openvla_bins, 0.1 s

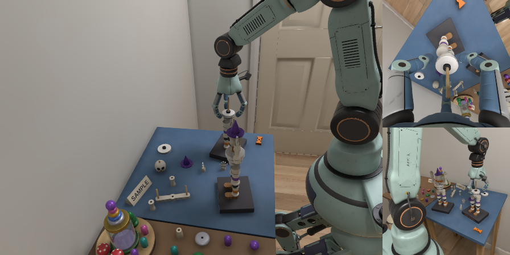R 137 -60 1016, 7 82 58, 5 57 -82, 58, tips 0 -37 147, 32 18 147, -32 19 147. Base. Camera 1549, -8 -81 -59

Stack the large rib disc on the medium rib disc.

126 124 124 128 128 128 117 128 124 128 132 130 128 124 130 128 128 128 128
